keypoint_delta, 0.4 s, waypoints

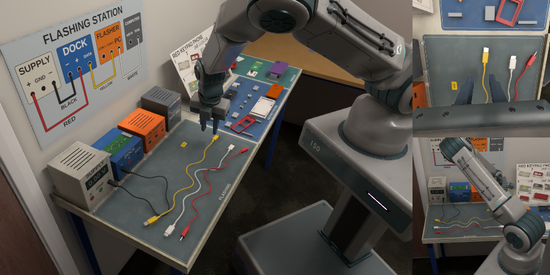R 41 594 754, 5 99 13, 93 1 -36, 28. Base. Camera 666, 3 64 77, 100 -5 0

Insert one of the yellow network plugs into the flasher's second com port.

R518534526509500504502500489 B500500500
